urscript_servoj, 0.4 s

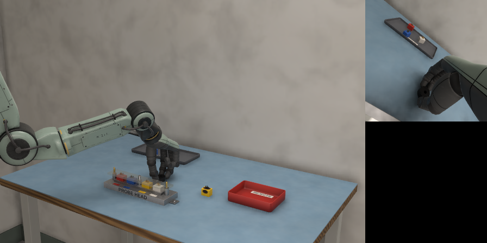R joints 53 11 93 21 -73 -35, 477 -384 20, 0 0 -100, 95 -32 0, 25, tips 19 32 149, 31 76 150, 8 77 150, -14 49 79. Torso joints 681. Camera -851 -826 592, 93 26 -27, 27 -96 0
servoj([0.9242, 0.1948, 1.6200, 0.3642, -1.2807, -0.6103])
rq_move(199)
set_thumb([0.019, 0.032, 0.149])
set_index([0.031, 0.076, 0.150])
set_middle([0.008, 0.077, 0.150])
set_ring([-0.014, 0.049, 0.079])
set_torso([0.681])

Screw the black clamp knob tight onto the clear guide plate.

servoj([0.9378, 0.2025, 1.7356, 0.3699, -1.4054, -0.5934])
rq_move(236)
set_thumb([0.020, 0.045, 0.145])
set_index([0.030, 0.072, 0.148])
set_middle([0.008, 0.072, 0.148])
set_ring([-0.014, 0.049, 0.074])
